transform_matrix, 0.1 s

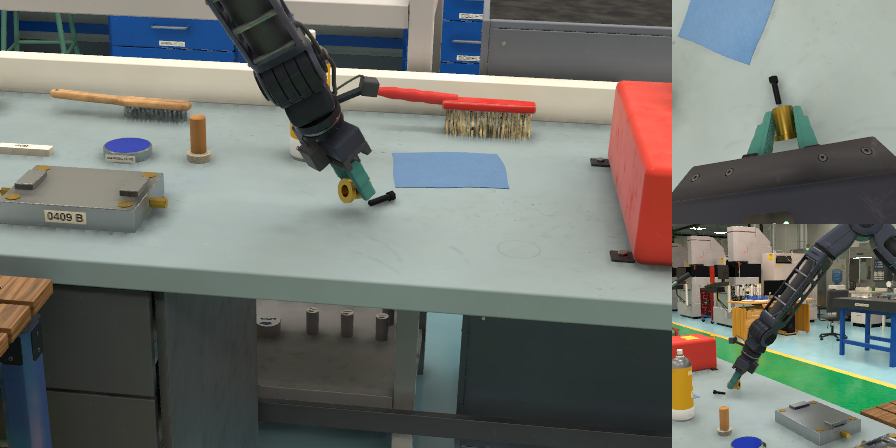R 678 545 40, 39 35 -85, 68 -74 0, 26. Camera 840 -964 638, -12 91 -40, 99 13 1
matrix: 0.626 0.676 0.388 0.678 0.577 -0.736 0.354 0.545 0.525 0.002 -0.851 0.040; gripper: 0.026

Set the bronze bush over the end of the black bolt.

matrix: 0.633 0.673 0.383 0.679 0.576 -0.740 0.349 0.556 0.518 0.000 -0.856 0.022; gripper: 0.000
